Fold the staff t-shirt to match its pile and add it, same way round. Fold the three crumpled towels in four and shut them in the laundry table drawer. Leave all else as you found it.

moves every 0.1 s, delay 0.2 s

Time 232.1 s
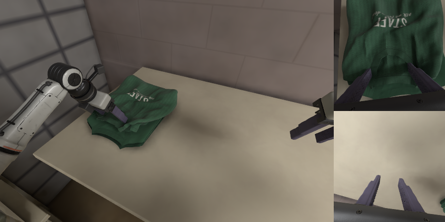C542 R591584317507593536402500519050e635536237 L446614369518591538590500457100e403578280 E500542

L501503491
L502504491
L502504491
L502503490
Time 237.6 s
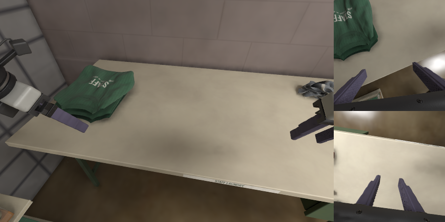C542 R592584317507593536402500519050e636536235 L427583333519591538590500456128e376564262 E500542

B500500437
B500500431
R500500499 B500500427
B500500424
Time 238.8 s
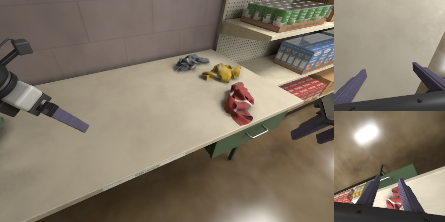C542 R592584317507593536402500520050e636536233 L428583333519591537589500455128e377564263 E500542

B500500447
B500500455
R500500501 B500500464
L499500500 B500500473
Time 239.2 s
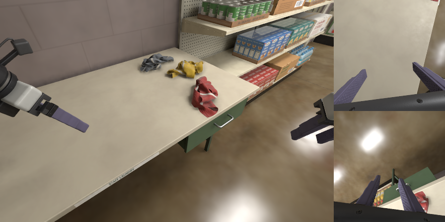C542 R592584317507593536402500520050e635536237 L427583333519591537589500455128e375564260 E500542

R499500501 L499500500500499500500 B500500482
B500500491
L499500499 B505500499
L499500499 B515500505
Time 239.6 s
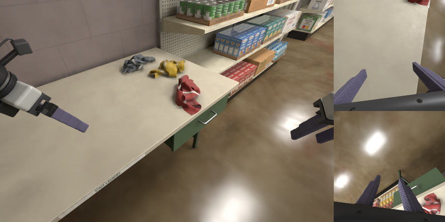C542 R592584317507593536402500520050e635536237 L427583333518591537590500456128e375564260 E500542

B528500510
B541500514
L500501502 B551501517
B557501519
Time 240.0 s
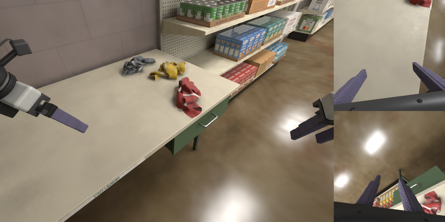C542 R592584317507593537402500520050e635536241 L427583333518591538590500456128e375564262 E500542

R499500501 B561501520
R499500501500499500500 B561501520
B557501519
R500500499 B550501517
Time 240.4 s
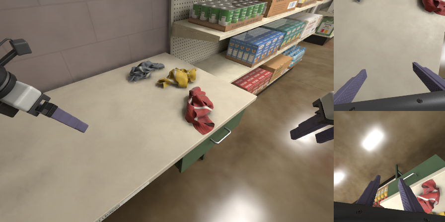C542 R591584317507593536402500520050e635536242 L427583333518591537590500456128e375564262 E500542

B541501514
B530500510
B517500506
hold
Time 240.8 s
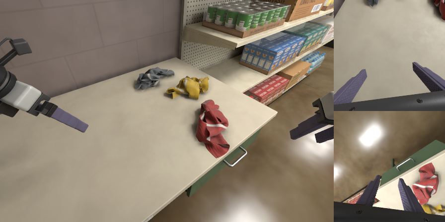C542 R591584317507593536402500519050e635536237 L427583333518591537590500456128e375564259 E500542

hold
hold
hold
hold
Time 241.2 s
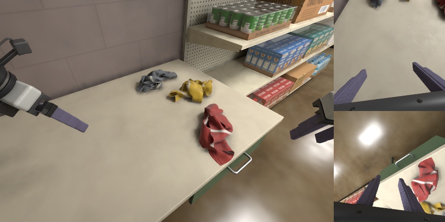C542 R591584317507593536402500519050e635536238 L427583333518591537590500456128e375564260 E500542

hold
hold
R484501507499497500500 L498499491499493500500e495493495
R467502513499493500500 L497499481497487500500e490486491
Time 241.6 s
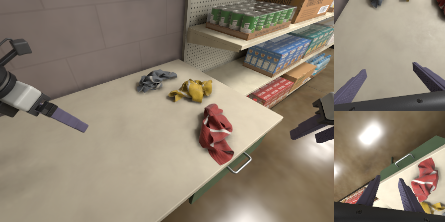C542 R591584317507593537402500519050e635536237 L427583333518591537590500456128e375564260 E500542

R461502516499492500500 L496499477496485500500e489484490
R462501515499492500500 L496499477496484500500e491483492
R462501515498492500500 L497498477496484501500e491483493
R462502515498492500500 L497499477496485500500e493485493
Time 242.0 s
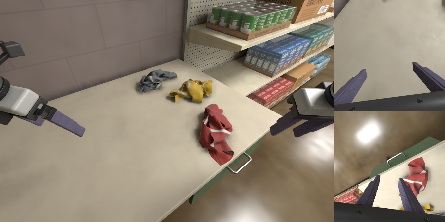C542 R576585324503594535400501508050e631536253 L425583324510593536597499477128e370557256 E500542

R462503515499492500500 L496499477496485500500e494486494
R462502515499492501500 L497499477495485500500e495486496
R463502516499492501500 L497499477496485500500e496486496
R463502516499492500500 L497499477496485500500e496487496
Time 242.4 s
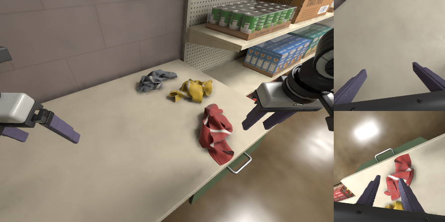C542 R559586331499595533400500496050e622537269 L424582314501595532600499501128e368551253 E500542

R462502515499491500500 L497499477496485500500e498487498
R465501514499492500500 L496498479496485500500e498489498
R479501508500495501500 L498499487497491500500e499494500
R493500503 L499500495
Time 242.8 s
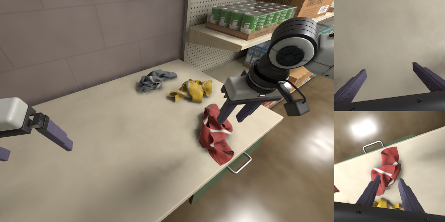C542 R543587337495595530401501483050e611537281 L422582304494596526597500524128e366545251 E500542

hold
hold
R500506510498502499497
R501512521495504499500
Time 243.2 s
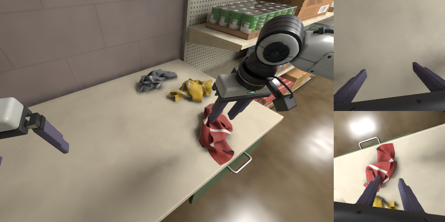C542 R541586338494595530402500482050e610537282 L422581303493597525596500526128e366544251 E500542

R501514525495505500500
R501513524495505500497
R501513524495505499500
R500514524496505499497
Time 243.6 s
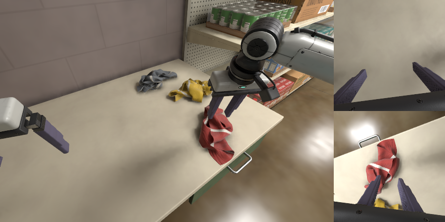C542 R542591347496597524401499488044e605538286 L422581303493597525596500526128e366544251 E500542

R501514524496504499500
R501513524495504499497
R501513525495505500500
R500512523496505500500
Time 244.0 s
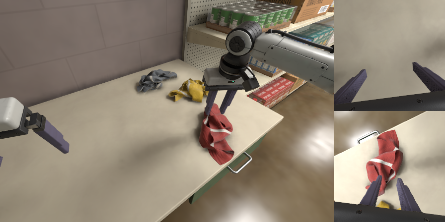C542 R542597357499599516400500494038e595539292 L422581303493597525597500526128e366544251 E500542

R500507514
hold
hold
R501500500500500500497
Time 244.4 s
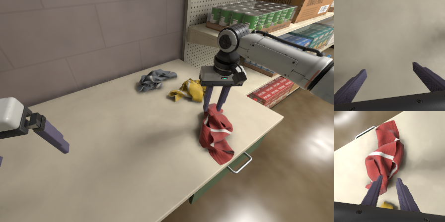C542 R542601365500599511400500500038e585540296 L422581303493597525597500526128e366544251 E500542

hold
hold
R501500487506501499500e522500491
R502501473511502499497e540501483 Le500502500
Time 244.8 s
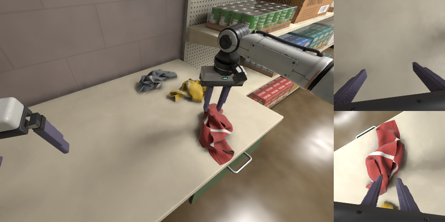C542 R542601365500599510400500500035e585540296 L422581303493597525597500526128e366544251 E500542

R504502466512503500500 L501500499
R504502466512503500497
R502501466512503500500
R502501465511502500496
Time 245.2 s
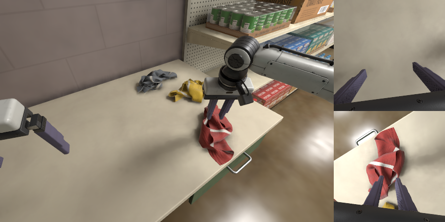C542 R543602354502597526400501503029e598542290 L422581303493597525597500526128e366545252 E500542

R503501465511502500500
R503502467511503499500
R503510476510502499500
R502518486508502499500
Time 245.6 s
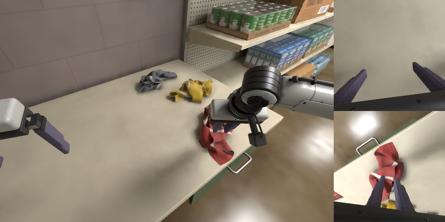C542 R545602337504589545400500508025e612544279 L422581303493597525597500526128e366545252 E500542

R501522491507502499500
R501522492507501499500
R502522491507501500500
R502522491507501500500
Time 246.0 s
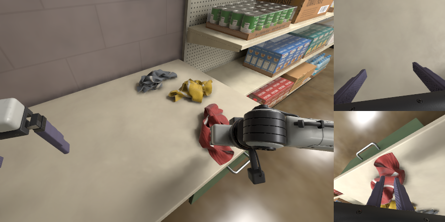C542 R545611332506583556401501510025e614550276 L422581303493597525597500526128e366545252 E500542

R500519495
R500515498
R500513500
R500512500500500500500
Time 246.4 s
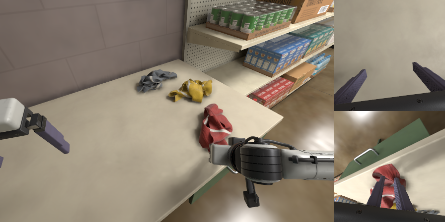C542 R546619329507579561401500511025e614556274 L422581303493597525597500526128e366545252 E500542

R500507500
R500503500
hold
hold
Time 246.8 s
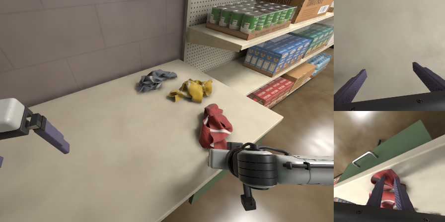C542 R546623329507579561401500511025e614557274 L422581303493597525597500526128e366545252 E500542

hold
R500501500
R500503500
R500504500
R500504500
R500504500
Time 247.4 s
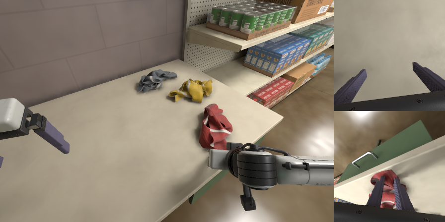C542 R546624329507579561401500511025e614558274 L422581303493597525597500526128e366545252 E500542

R500504500
R500505500
R500506499
hold
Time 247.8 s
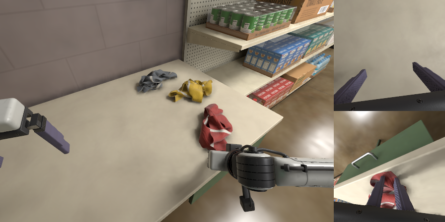C542 R546624330507578562401500511025e614558274 L422581303493597525597500526128e366545252 E500542

hold
R500505499499500500497
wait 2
R500504499
R500504499499500500497
hold
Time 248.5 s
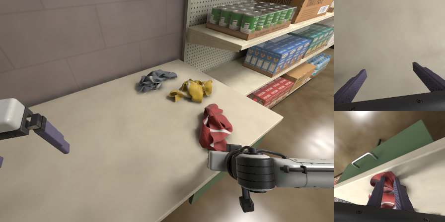C542 R546624329507578562401500511023e614558274 L422581303493597525597500526128e366545252 E500542

R501504500499500500497
hold
R501504499499501500497
hold
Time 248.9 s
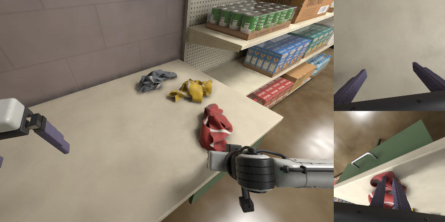C542 R546624329507578562401500511017e614558274 L422581303493597525597500526128e366545252 E500542

R501505499499500500497
hold
R501504499499500500497
hold
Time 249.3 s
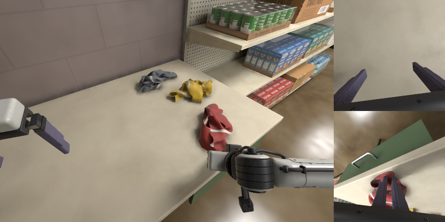C542 R546624329507578562401500511012e614559274 L422581303493597525597500526128e366545252 E500542

R501505499498500500497
hold
R500504499499500500497
hold
